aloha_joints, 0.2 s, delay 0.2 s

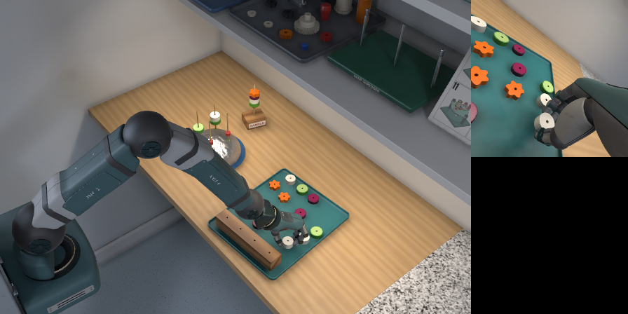R joints 19 45 103 -6 0, 633 -186 36, 2 -1 -100, 94 -33 2, 23, tips 15 28 124, 21 66 125, 4 65 125. Torso joints 676. Camera -37 -920 1316, 40 59 -70, 82 -57 -1
[0.339, 0.783, 1.804, -0.109, 0.000, 0.24, 0.015, 0.028, 0.124, 0.021, 0.066, 0.125, 0.004, 0.065, 0.125, 0.676]

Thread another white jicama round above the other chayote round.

[0.229, 0.647, 1.887, -0.058, -0.002, 0.08, 0.015, 0.034, 0.123, 0.021, 0.062, 0.124, 0.004, 0.063, 0.124, 0.676]
